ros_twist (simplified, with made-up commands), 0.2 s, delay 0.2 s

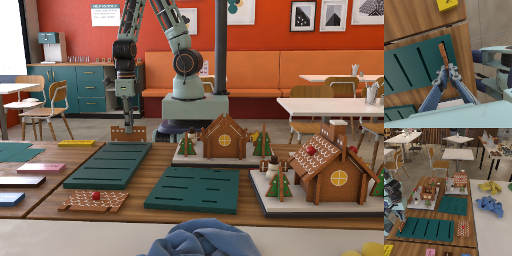R 239 -208 83, 0 1 -100, -100 1 0, 7. Base. Camera 1453 90 382, -97 -5 -24, -5 100 -1

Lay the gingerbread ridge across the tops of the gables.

twist: {linear: {x: 0.077, y: 0.147, z: 0.069}, angular: {x: -0.01, y: -0.01, z: 0.72}}
gripper: {position: 0.000}
cmd_vel: {linear: {x: 0.000, y: 0.000}, angular: {z: 0.00}}
